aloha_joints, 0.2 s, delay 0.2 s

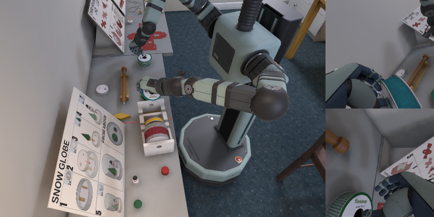R joints 139 22 17 120 64 -4 27, 412 -366 72, -32 -15 -94, 60 -80 -7, 39, tips 12 13 105, 18 65 106, 3 65 105, -10 65 102. L joints 128 43 53 121 12 6 -47, 488 22 185, 9 -45 -89, -73 58 -36, 24, tips 12 -20 104, 18 -58 106, 3 -56 105, -10 -51 102. Torso joints 652. Base. Camera 653 647 839, -23 -59 -77, -93 36 0
[2.230, 0.757, 0.919, 2.108, 0.203, 0.102, -0.822, 0.30, 0.012, -0.020, 0.104, 0.018, -0.058, 0.106, 0.003, -0.056, 0.105, -0.010, -0.051, 0.102, 2.431, 0.375, 0.302, 2.087, 1.120, -0.066, 0.473, 0.49, 0.012, 0.013, 0.105, 0.018, 0.065, 0.106, 0.003, 0.065, 0.105, -0.010, 0.065, 0.102, 0.652, 0.000, 0.000, 0.000]

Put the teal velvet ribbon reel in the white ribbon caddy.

[2.119, 0.828, 0.880, 2.066, 0.184, 0.094, -0.571, 0.11, 0.013, -0.027, 0.103, 0.018, -0.051, 0.104, 0.003, -0.054, 0.104, -0.010, -0.051, 0.102, 2.431, 0.375, 0.302, 2.087, 1.120, -0.066, 0.473, 0.49, 0.013, 0.013, 0.105, 0.018, 0.065, 0.106, 0.003, 0.065, 0.105, -0.010, 0.066, 0.102, 0.652, 0.000, 0.000, -0.001]
